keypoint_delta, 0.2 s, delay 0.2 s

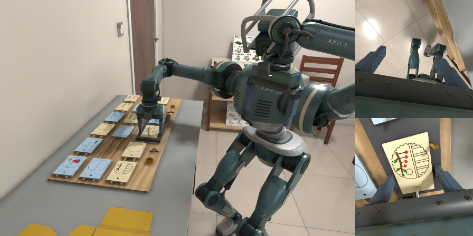R -112 521 940, 0 100 0, 99 0 -14, 84. L 244 252 566, 0 100 0, -59 0 81, 110. Base. Camera 560, 1 43 90, 100 -2 0

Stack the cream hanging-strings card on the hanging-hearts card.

R490482514497500499506499498 L500500500 B500500500
